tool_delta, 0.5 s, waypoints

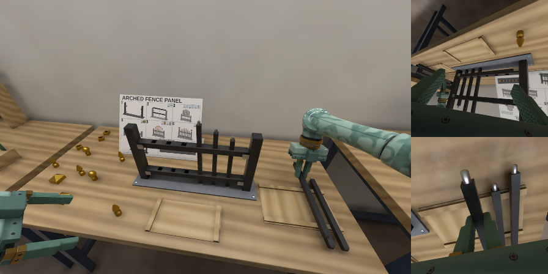R 365 477 421, -3 97 -25, 99 0 -14, 15. L -300 349 182, 56 70 44, -62 0 79, 110. Base. Head -14 36. Camera 563, 0 58 81, 100 0 0

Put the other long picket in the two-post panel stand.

R381394385500542501485 L500500500 B500500500
